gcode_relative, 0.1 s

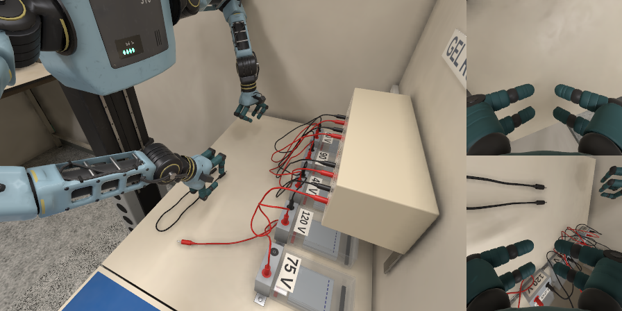R 324 -34 117, 14 70 -70, 14 69 71, 25, tips 19 -21 109, 19 20 109, -19 20 109, -19 -20 109. L 279 343 88, 15 0 -99, -51 -86 -7, 24, tips 19 20 109, 19 -20 109, -19 -21 109, -19 20 109. Base. Camera 591 -441 580, -36 69 -63, 89 45 -2

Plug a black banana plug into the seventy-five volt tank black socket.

T1 G91 G1 X-5.5 Y6.2 Z-3.2 A-3.2 B-2.3 C6.7 S24.8
T2 G91 G1 X0.0 Y0.0 Z0.0 A0.0 B0.0 C0.0 S24.7
